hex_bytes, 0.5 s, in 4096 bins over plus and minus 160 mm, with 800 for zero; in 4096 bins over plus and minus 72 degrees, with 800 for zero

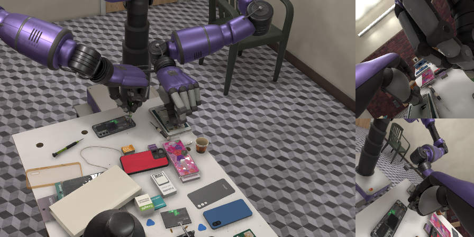R -103 1027 1298, 13 99 5, 74 -13 66, 0, tips 28 71 217, 42 92 220, 10 89 218, -18 75 98, -39 73 89. L 93 1067 1246, 25 78 -57, -31 62 72, 12, tips 29 -54 196, 30 -110 198, 11 -76 130, -17 -70 116, -37 -69 104. Camera 1126, 5 64 77, 100 -8 0

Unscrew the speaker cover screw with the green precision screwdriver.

7E07EC7FF7DE86B44EFFF800800800800800800800800800800800800800800800800800800800800800ED8800800800800800800800800800800800800800800800
